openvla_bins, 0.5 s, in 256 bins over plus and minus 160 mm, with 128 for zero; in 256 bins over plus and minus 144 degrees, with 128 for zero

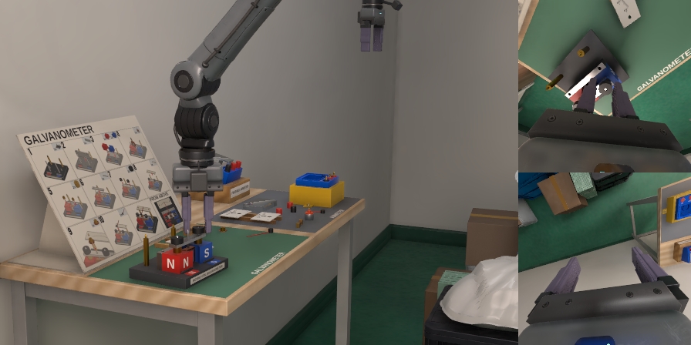R 362 -402 2348, -1 98 18, -50 15 -85, 94. L -121 105 1429, -1 98 18, 99 -2 16, 31. Base. Camera 452, 1 -98 -18

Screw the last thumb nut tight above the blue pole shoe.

128 128 128 128 128 128 255 128 127 128 128 96 122 80 128 128 128
